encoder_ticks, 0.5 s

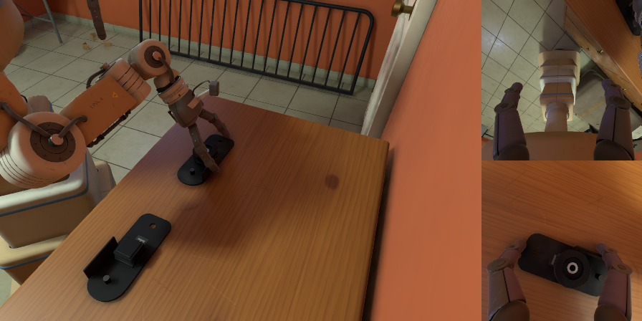R joints 30 27 -57 100 27 -96 142, 462 -291 22, 45 -37 -81, -49 -87 12, 117, tips 0 -67 146, 0 66 147. L joints 119 -16 -92 89 -80 27 -73, 282 -37 240, 0 0 -100, 0 -100 0, 126, tips 0 75 146, 0 -74 147. Torso joints 517. Camera 308 -800 509, 27 66 -70, 93 -36 1
2386,2358,1397,3187,2359,961,3664,117,0,-67,146,0,66,147,3399,1865,1002,3056,1132,2353,1212,126,0,75,146,0,-74,147,517

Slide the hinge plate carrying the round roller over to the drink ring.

2380,2369,1380,3213,2362,927,3675,113,0,-65,147,0,66,147,3399,1864,1002,3055,1132,2354,1211,126,0,75,146,0,-74,147,517
